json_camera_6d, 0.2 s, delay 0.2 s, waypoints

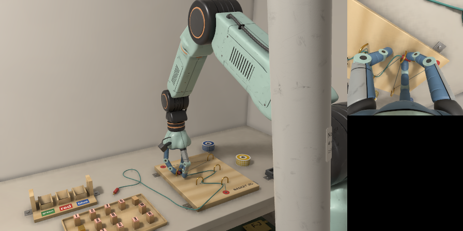R 17 190 1059, 5 96 26, -47 -21 86, 27, tips 0 -40 146, 11 5 147, -11 6 148. Base. Camera 548, -2 -95 -31
{"arm": {"position": [0.017, 0.190, 1.059], "rotation": [-0.879, 0.168, -0.447, -0.474, -0.206, 0.856], "gripper": 0.027, "thumb": [0.000, -0.040, 0.146], "index": [0.011, 0.005, 0.147], "middle": [-0.011, 0.006, 0.148]}, "base": [0.000, 0.000, 0.000]}

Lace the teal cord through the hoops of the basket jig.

{"arm": {"position": [0.017, 0.190, 1.059], "rotation": [-0.874, 0.170, -0.455, -0.483, -0.204, 0.852], "gripper": 0.009, "thumb": [0.000, -0.040, 0.146], "index": [0.000, 0.003, 0.143], "middle": [0.000, 0.002, 0.143]}, "base": [0.000, 0.000, 0.000]}
